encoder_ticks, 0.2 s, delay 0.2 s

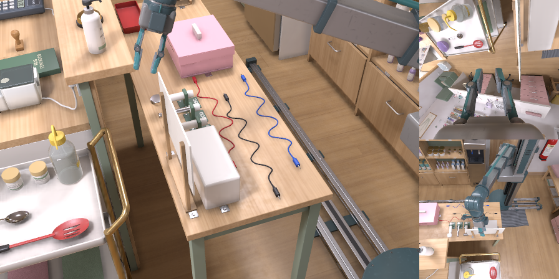R joints -69 108 185 207 17 -91 84, 307 838 408, -17 38 -91, -24 -91 -33, 26. Torso joints 709. Camera -562 936 988, 70 -19 -69, -29 -96 -3
1268,3280,185,207,2241,1017,3001,26,709

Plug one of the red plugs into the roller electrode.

1359,3254,170,192,2285,1073,2687,26,709
